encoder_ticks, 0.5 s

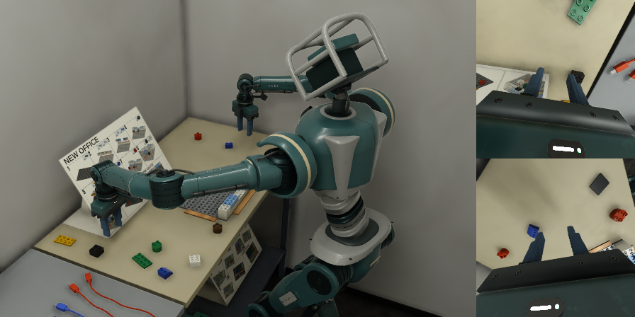R joints 85 30 -88 69 -95 88 -45, 573 -197 105, 0 -1 -100, -100 10 0, 46. L joints 94 68 -110 72 -83 74 19, 475 515 70, 0 0 -100, -27 96 0, 46. Torso joints 378. Base. Camera -675 1156 1103, 59 -62 -52, -72 -69 1
3010,2391,1047,2834,971,3049,1532,46,3117,2823,793,2868,1099,2895,2260,46,378,0,0,2048

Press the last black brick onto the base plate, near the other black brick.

3010,2391,1047,2834,971,3049,1532,46,3053,2790,811,2681,1148,2874,2094,46,378,0,0,2048
